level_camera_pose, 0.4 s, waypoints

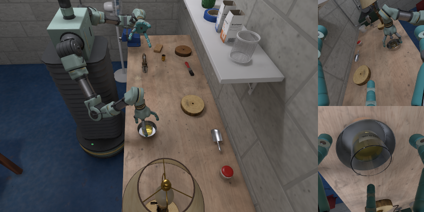R -47 929 641, 21 97 -12, 85 -24 -47, 133, tips 0 -75 147, 64 37 147, -64 37 147. L -82 610 1085, 17 13 -98, -98 3 -17, 142, tips 0 82 147, 71 -41 147, -71 -41 147. Camera 1005, 2 76 65, 100 -3 0
R488732410521597488585476453133t500500500i500500500m500500500 L480652521517513402402503483142t500500500i500500500m500500500

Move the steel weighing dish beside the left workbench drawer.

R488742411521597488585476453139t500498500i503502500m497502500
